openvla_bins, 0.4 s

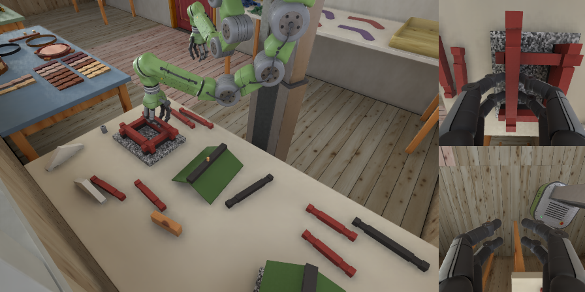R -123 -532 1473, 0 72 70, 76 45 -46, 33, tips 19 -25 146, 18 24 146, -18 24 147, -18 -24 147. L -258 -108 1057, 1 72 69, -65 53 -55, 16, tips 18 16 146, 18 -16 146, -18 -16 146, -18 16 146. Base. Camera 756, 0 -72 -70

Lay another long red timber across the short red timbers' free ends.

128 128 128 128 128 128 67 128 128 128 128 128 128 128 128 128 128 128 128 114 121 141 128 128 128 3 128 128 128 128 128 128 128 128 128 128 128 128 128 128 128
